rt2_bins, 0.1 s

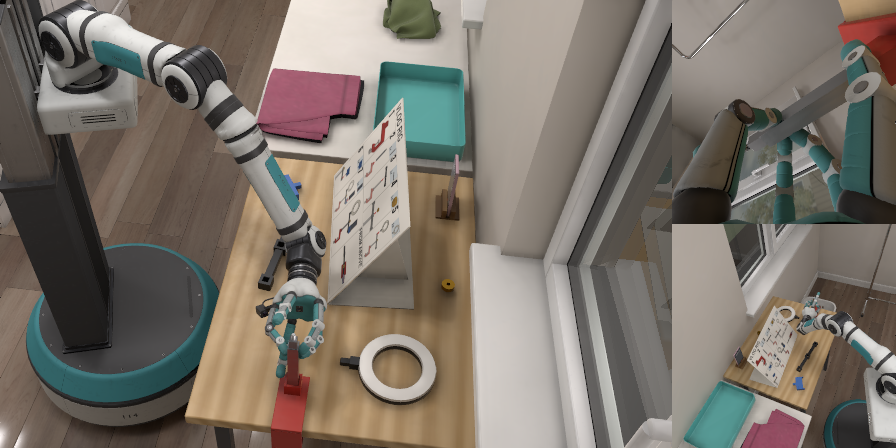R 434 -695 933, -24 -97 -6, 97 -24 0, 15, tips 0 -17 145, 89 -29 145, 6 12 144, -8 12 144, -98 -32 141. Base. Camera 316 -1422 2045, 17 67 -72, 98 -20 4

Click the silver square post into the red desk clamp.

0 128 128 128 128 128 128 255 128 118 136 128 128 128 132 135 134 124 136 134 128 128 129 128 128 128
